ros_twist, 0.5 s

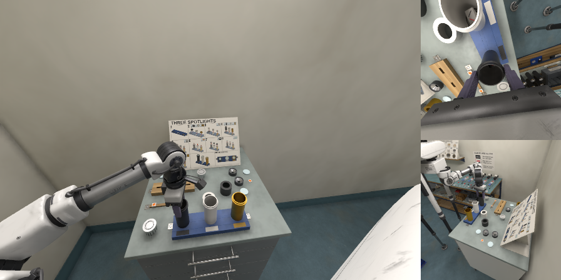R 575 -101 1025, 1 0 -100, -87 50 0, 56. Base. Camera 248 -44 1486, 75 -42 -51, -49 -87 0

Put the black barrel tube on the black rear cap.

twist: {linear: {x: 0.001, y: 0.000, z: 0.000}, angular: {x: 0.01, y: 0.01, z: -1.97}}
gripper: {position: 0.046}
cmd_vel: {linear: {x: 0.000, y: 0.000}, angular: {z: 0.000}}
